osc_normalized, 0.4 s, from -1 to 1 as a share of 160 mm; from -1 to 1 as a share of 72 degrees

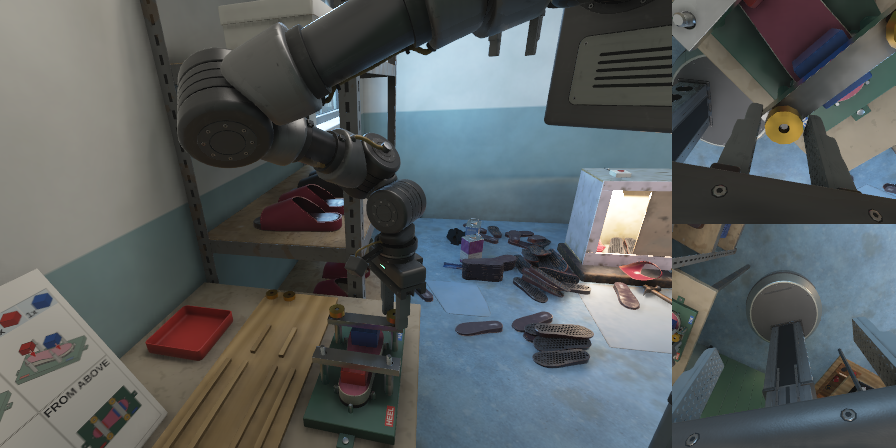R 377 -88 537, 0 0 -100, 0 -100 0, 110. L 252 321 101, 1 0 -100, 99 -12 1, 36. Base. Camera -137 632 488, 82 -43 -38, -48 -87 -6

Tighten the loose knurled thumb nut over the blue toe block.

[0.000, 0.000, 0.000, 0.000, 0.000, 0.000, -1.00, -0.004, -0.001, -0.003, -0.006, -0.003, 0.711, 0.34, 0.000, 0.000, 0.000]
